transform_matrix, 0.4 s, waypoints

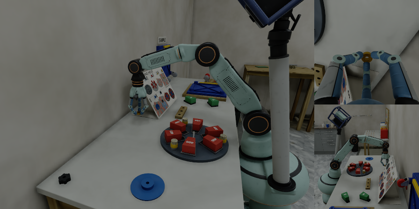R 555 22 93, 0 0 -100, 98 -20 0, 22, tips 0 -18 146, 17 10 146, -16 9 146. Base. Camera 152 868 499, 31 -88 -36, -94 -33 0
matrix: 0.205 0.979 -0.003 0.555 0.979 -0.205 -0.004 0.022 -0.004 -0.002 -1.000 0.093; gripper: 0.022; thumb: 0.000 -0.018 0.146; index: 0.017 0.010 0.146; middle: -0.016 0.009 0.146
base: 0.000 0.000 0.000

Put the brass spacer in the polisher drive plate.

matrix: 0.120 0.993 -0.010 0.408 0.993 -0.120 -0.007 0.047 -0.008 -0.009 -1.000 0.095; gripper: 0.007; thumb: 0.000 -0.006 0.141; index: 0.003 0.000 0.138; middle: -0.001 0.001 0.138
